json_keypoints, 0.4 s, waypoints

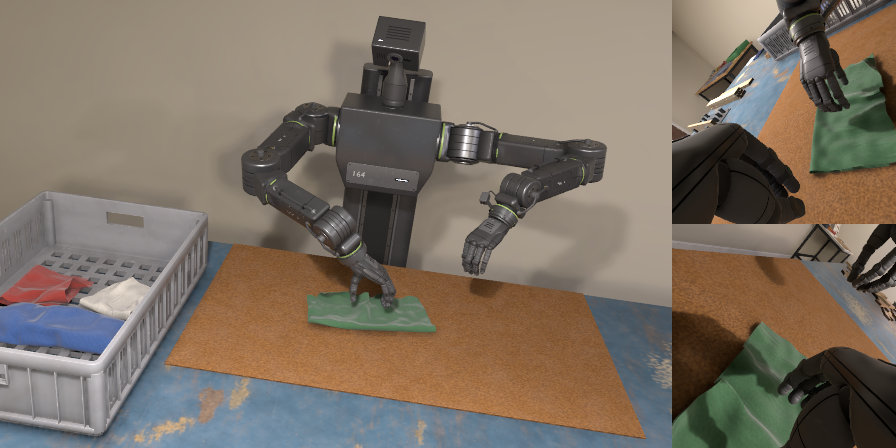R 548 16 38, 0 0 -100, -20 98 0, 54, tips 13 4 105, 18 71 105, 3 72 105, -10 73 102, -23 74 92. L 499 228 128, 8 -7 -99, -77 63 -11, 5, tips 13 -30 105, 17 -47 106, 3 -48 105, -10 -48 103, -23 -50 92. Base. Camera 1864 26 807, -91 -7 -41, -12 99 10
{"right": {"points": [547.9, 16.5, 157.7, 555.3, -20.3, 37.8, 540.8, 52.6, 37.6], "thumb": [12.8, 4.4, 104.7], "index": [17.6, 70.9, 105.3], "middle": [3.5, 71.5, 105.2], "ring": [-10.5, 72.6, 101.9], "little": [-22.9, 74.4, 91.6]}, "left": {"points": [489.1, 236.0, 246.9, 489.3, 235.4, 126.3, 508.2, 219.7, 128.9], "thumb": [12.6, -30.3, 105.0], "index": [17.2, -47.2, 105.6], "middle": [3.5, -48.1, 105.3], "ring": [-10.5, -48.1, 102.5], "little": [-23.4, -50.1, 91.7]}, "base": [0.0, 0.0, 0.000]}

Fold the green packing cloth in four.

{"right": {"points": [547.8, 16.5, 151.7, 555.1, -19.0, 31.8, 541.0, 51.3, 31.6], "thumb": [12.9, 7.4, 104.1], "index": [17.6, 71.9, 105.3], "middle": [3.5, 72.1, 105.2], "ring": [-10.5, 72.4, 101.9], "little": [-22.6, 74.2, 91.6]}, "left": {"points": [488.9, 236.1, 246.8, 488.7, 235.8, 126.2, 507.7, 220.0, 128.8], "thumb": [12.5, -30.3, 105.0], "index": [17.2, -47.8, 105.4], "middle": [3.8, -47.6, 105.5], "little": [-23.4, -50.0, 91.7]}, "base": [-0.1, -0.3, 0.000]}
